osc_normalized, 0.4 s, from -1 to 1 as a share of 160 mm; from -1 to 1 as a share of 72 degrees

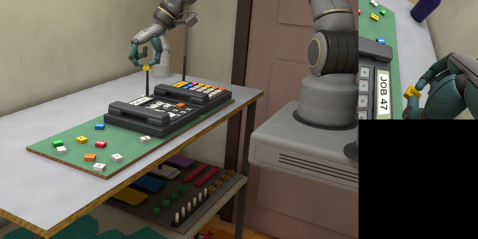R 483 146 833, 0 0 -100, 64 77 0, 5, tips 15 26 90, 15 50 91, 5 37 54. Base. Camera -121 992 1094, 47 -80 -36, -85 -52 4

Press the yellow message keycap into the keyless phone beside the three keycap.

[-0.184, -0.050, -0.199, -0.001, 0.001, -0.353, 1.00, 0.000, 0.000, 0.000, 0.000, 0.000, 0.000, 0.000, 0.000, 0.000, 0.000, 0.000, 0.000]
